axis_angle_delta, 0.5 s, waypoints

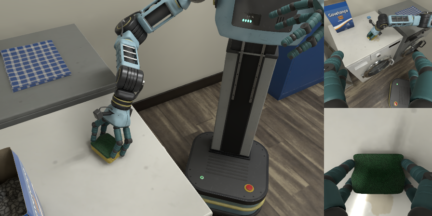R 561 -395 875, 43 -22 -87, -46 -89 0, 77, tips 19 -46 131, 19 47 131, -19 48 131, -19 -48 131. L 422 32 1242, 16 -80 -58, -98 -21 2, 112, tips 19 66 131, 19 -66 131, -19 -66 131, -19 66 131. Camera 1123 -67 1579, -72 -20 -66, -27 96 0

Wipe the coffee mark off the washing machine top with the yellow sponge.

right position: 2.1 -1.2 2.3; rotation: -0.61 -0.77 0.19 0.1; gripper: 6.1; thumb: 0.0 0.2 0.0; index: 0.0 -0.3 0.0; middle: 0.0 -0.4 0.0; ring: 0.0 0.4 0.1
left position: 0.1 0.0 0.0
